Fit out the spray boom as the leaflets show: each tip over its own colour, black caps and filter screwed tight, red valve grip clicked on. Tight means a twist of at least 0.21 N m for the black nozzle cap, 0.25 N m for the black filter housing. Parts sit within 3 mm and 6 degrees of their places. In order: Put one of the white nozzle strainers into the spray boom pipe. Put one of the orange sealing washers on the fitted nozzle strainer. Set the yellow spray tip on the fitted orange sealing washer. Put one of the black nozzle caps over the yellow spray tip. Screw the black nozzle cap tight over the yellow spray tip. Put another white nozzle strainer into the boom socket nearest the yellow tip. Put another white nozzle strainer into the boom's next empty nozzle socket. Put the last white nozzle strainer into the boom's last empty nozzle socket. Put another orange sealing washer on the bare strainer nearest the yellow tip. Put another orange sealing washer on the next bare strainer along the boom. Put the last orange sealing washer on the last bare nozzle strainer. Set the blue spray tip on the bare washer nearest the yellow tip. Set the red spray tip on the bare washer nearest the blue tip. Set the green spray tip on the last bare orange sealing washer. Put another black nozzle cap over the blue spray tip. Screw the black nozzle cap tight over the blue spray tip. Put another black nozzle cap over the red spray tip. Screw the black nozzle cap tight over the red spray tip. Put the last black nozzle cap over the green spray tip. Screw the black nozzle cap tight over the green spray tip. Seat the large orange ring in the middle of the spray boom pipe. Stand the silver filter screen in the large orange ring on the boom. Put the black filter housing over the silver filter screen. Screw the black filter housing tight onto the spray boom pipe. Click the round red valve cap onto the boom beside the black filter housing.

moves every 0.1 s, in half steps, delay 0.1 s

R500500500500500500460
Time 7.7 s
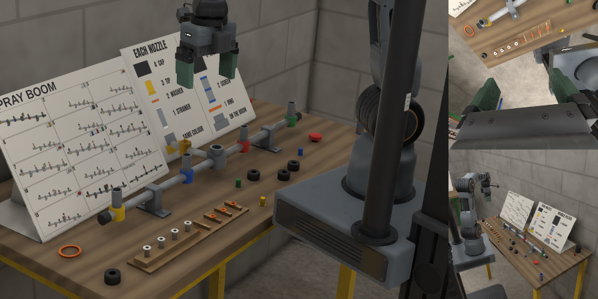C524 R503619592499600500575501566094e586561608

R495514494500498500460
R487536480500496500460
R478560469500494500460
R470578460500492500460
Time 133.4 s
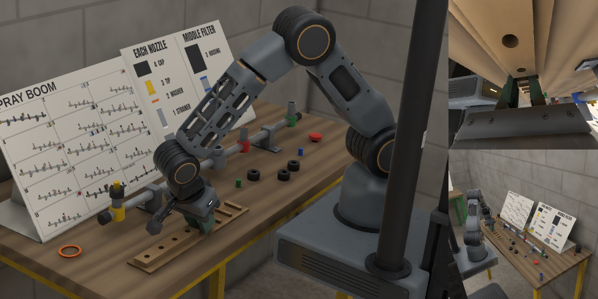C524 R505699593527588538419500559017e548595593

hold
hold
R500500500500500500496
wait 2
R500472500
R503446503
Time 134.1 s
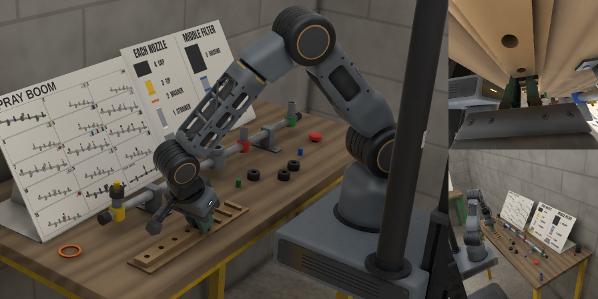C524 R505698593528588538419500559014e548595593

R508438519500506500500
R518446540500514500500
R530462566500522500500
R542478588502528499500
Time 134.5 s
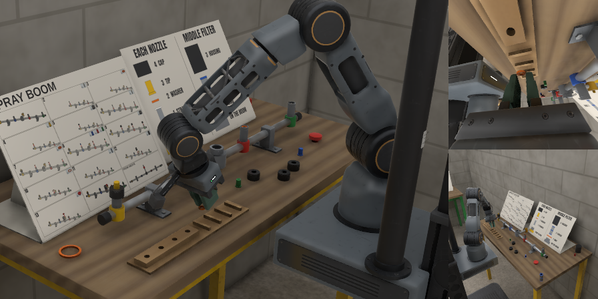C524 R508686599530589535424500564014e555589597

R544486597502532499500
R544488597500534500500
R545488596500532500500
R545488598502532499500
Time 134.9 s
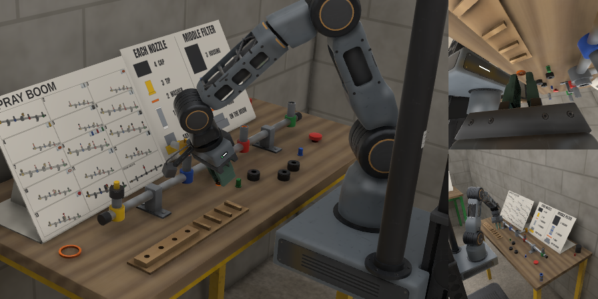C524 R517683620537589527441500581014e562585607

R545488598502532499500
R544488597502532499500
R544486597502532499500
R544486597502534499500
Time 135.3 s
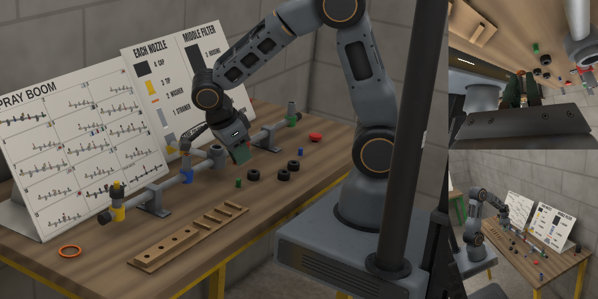C524 R527680641543589517462500593014e568582615

R544488597500534500500
R542488598500532500500
R544488600502532499500
R542488598502532499500
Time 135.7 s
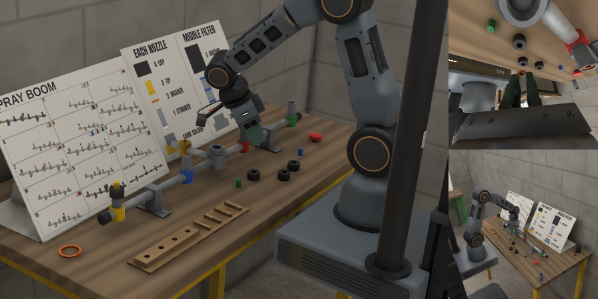C524 R536677662546589505487501599014e571582623

R542488598502532499500
R544488600502532499500
R542490598502532499500
R542490598502532499500
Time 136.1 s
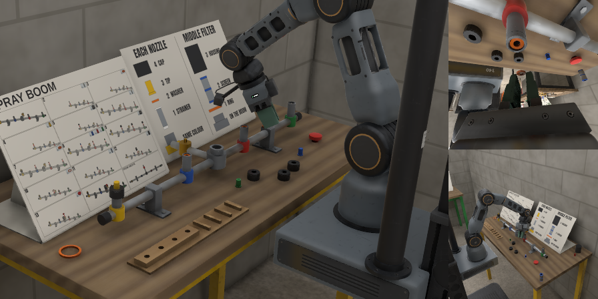C524 R546675683547588494511501599014e571585633

R539490598500532500500
R539490598500532500500
R541490600502532499500
R542488598502532499500
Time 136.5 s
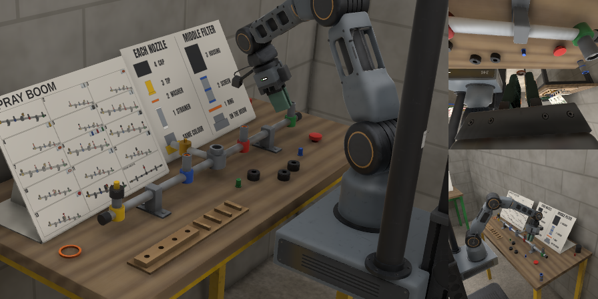C524 R555672704544588483535501594014e572590646

R541488597502534499500
R540494592502532499500
R528510566500522500500
R517522538500512500500
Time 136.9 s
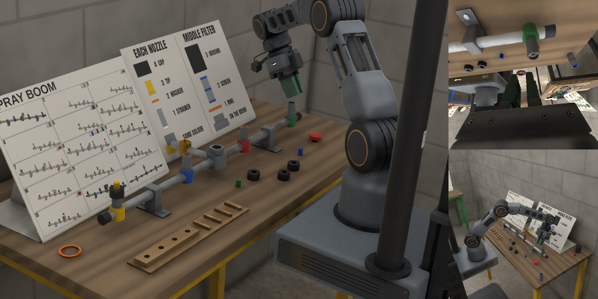C524 R563670724539588473556501583014e574601661

R506518516
hold
hold
hold
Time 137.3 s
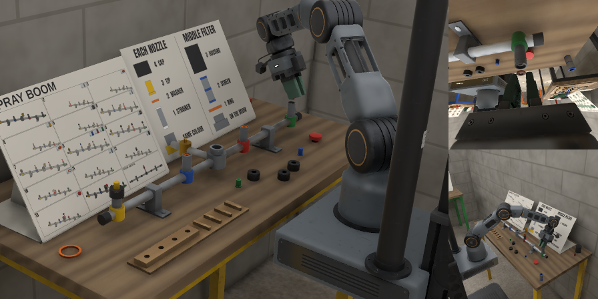C524 R565673727538588472559501581014e574605666

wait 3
R501508502
R501514502
R500516500
R500512500
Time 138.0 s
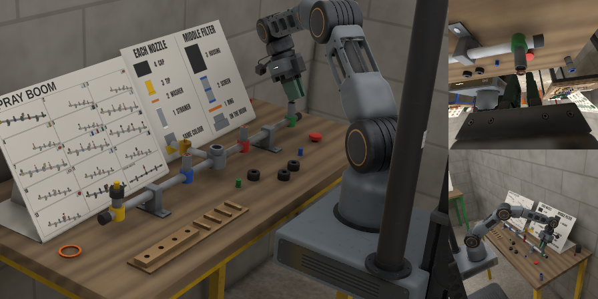C524 R565674727538588472559501581014e574606666

hold
hold
R498502501500500500511
hold
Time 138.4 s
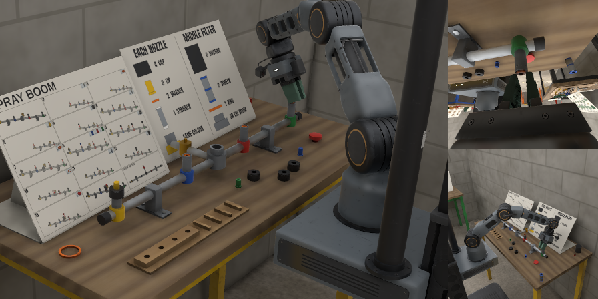C524 R565676727538588472559501581014e574606666

hold
hold
R501502502
hold
